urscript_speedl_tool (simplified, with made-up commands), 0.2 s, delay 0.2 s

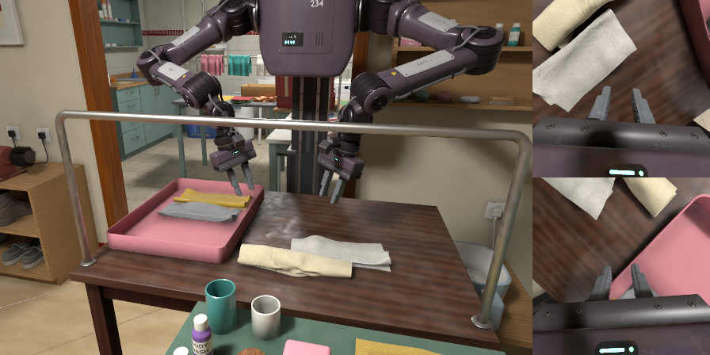R -60 373 914, 29 96 -4, -82 23 -53, 29. L 165 377 875, -22 97 7, -60 -19 78, 31. Base. Camera 510, 0 35 94, 100 0 0

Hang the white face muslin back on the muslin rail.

right: speedl(in_tool([0.127, -0.033, 0.072, -0.07, -0.13, -0.73]), a=5)
right: rq_move(181)
left: speedl(in_tool([-0.040, -0.097, 0.014, 0.11, -0.11, 0.64]), a=5)
left: rq_move(184)
set_base([0.000, 0.000, 0.00])
